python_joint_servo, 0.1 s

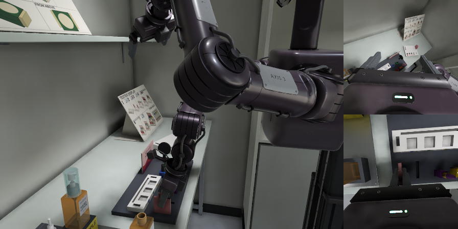R joints 91 -19 -115 73 -67 -12 3, 451 155 57, 34 0 -94, 1 -100 0, 7. L joints 104 44 -50 101 -84 14 -55, 510 69 544, 43 -66 -62, -63 -71 31, 110. Torso joints 765. Base. Camera 265 804 559, 22 -93 -29, -97 -23 0
right.servo_j([1.586, -0.336, -2.004, 1.274, -1.171, -0.208, 0.058])
right.gripper.move(0.007)
left.servo_j([1.811, 0.774, -0.877, 1.768, -1.460, 0.246, -0.959])
left.gripper.move(0.110)
torso.move(0.765)
base.move(0.000, 0.000, 0.000)

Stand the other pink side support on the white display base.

right.servo_j([1.599, -0.328, -1.992, 1.289, -1.183, -0.205, 0.063])
right.gripper.move(0.000)
